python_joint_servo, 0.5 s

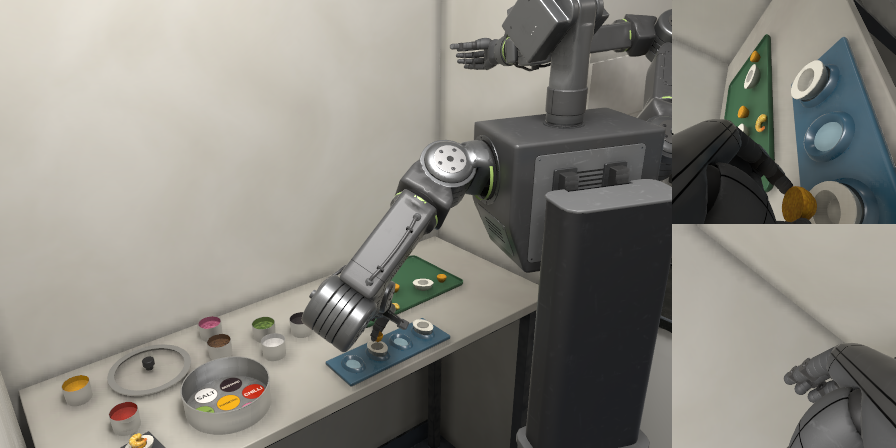R joints 129 37 -98 125 -136 61 10, 503 17 655, 51 86 -2, 83 -50 -25, 81, tips 13 -10 103, 18 89 104, 3 90 105, -11 90 102, -24 88 86. L joints -51 47 1 130 15 -32 -7, 270 289 67, 20 24 -95, -78 63 0, 12, tips 13 -22 104, 12 -56 105, 6 -36 58, -8 -35 51, -18 -33 47. Torso joints 901. Base. Camera -883 573 871, 90 -16 -40, -20 -98 -6
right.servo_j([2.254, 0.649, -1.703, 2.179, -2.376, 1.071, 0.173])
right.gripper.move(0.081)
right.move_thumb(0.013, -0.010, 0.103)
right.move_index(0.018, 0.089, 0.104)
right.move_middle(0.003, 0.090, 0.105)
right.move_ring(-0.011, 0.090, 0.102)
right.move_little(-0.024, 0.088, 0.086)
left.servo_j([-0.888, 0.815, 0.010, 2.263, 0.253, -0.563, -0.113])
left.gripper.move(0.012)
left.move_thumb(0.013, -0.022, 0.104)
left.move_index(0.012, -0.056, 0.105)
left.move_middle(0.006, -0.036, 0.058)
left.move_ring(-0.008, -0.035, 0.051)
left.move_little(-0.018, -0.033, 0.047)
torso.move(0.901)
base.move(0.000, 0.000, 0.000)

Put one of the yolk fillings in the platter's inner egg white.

left.servo_j([-0.855, 0.790, -0.028, 2.209, 0.236, -0.546, -0.124])
left.gripper.move(0.000)
left.move_thumb(0.013, -0.025, 0.103)
left.move_index(0.013, -0.054, 0.104)
left.move_middle(0.005, -0.036, 0.058)
left.move_ring(-0.009, -0.035, 0.051)
